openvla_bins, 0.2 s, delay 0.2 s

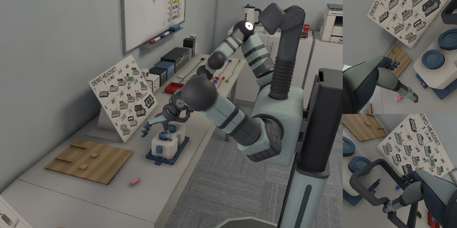R 40 -24 1387, -2 89 46, -93 -18 31, 74, tips 12 -5 105, 18 81 106, 4 82 105, -11 82 102. L -52 84 1184, -5 89 45, 93 21 -31, 81, tips 13 11 103, 17 -89 104, 3 -90 105, -11 -90 102. Base. Camera 752, 3 -88 -47

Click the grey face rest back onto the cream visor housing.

114 143 100 128 128 128 188 128 128 128 128 128 128 128 128 128 128 128 128 117 142 99 128 128 126 255 128 128 128 128 128 128 128 128 128 128 128 128 128 128 128
